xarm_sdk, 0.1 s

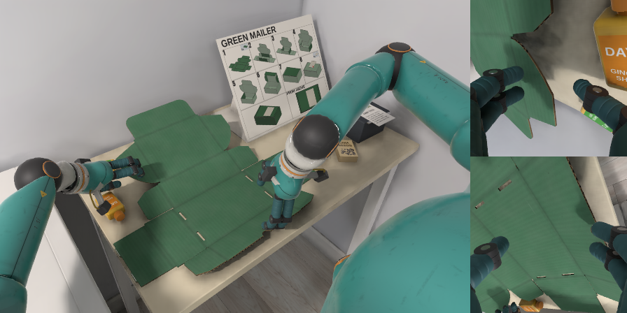R 412 -75 76, 37 3 -93, -84 45 -32, 83, tips 0 -50 145, 12 51 146, -12 51 147. L 681 123 59, 32 -71 -63, 42 70 -57, 50, tips 0 34 145, 12 -33 147, -12 -33 146. Base. Camera 62 297 617, 60 -49 -64, -62 -78 2
right.set_servo_cartesian([412.1, -74.7, 76.1, -161.3, 10.8, -114.7])
right.set_gripper_position(563)
right.move_thumb(0.0, -49.9, 145.3)
right.move_index(11.5, 50.7, 146.3)
right.move_middle(-11.5, 50.7, 146.5)
left.set_servo_cartesian([681.1, 123.4, 58.5, -137.7, 31.6, 174.6])
left.set_gripper_position(337)
left.move_thumb(0.0, 34.1, 145.3)
left.move_index(11.5, -32.7, 146.6)
left.move_middle(-11.5, -33.1, 146.4)
base.move(0.0, 0.0, 0.0)

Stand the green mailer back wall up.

right.set_servo_cartesian([421.2, -72.5, 83.7, -160.8, 14.3, -122.7])
right.set_gripper_position(575)
right.move_thumb(0.0, -51.9, 145.1)
right.move_index(11.5, 50.6, 146.4)
right.move_middle(-11.5, 50.7, 146.6)
left.set_servo_cartesian([681.1, 123.5, 58.3, -137.7, 31.6, 174.6])
left.move_thumb(0.0, 34.4, 145.4)
left.move_index(11.5, -33.0, 146.6)
left.move_middle(-11.5, -33.7, 146.8)
base.move(-0.1, 0.0, 0.0)
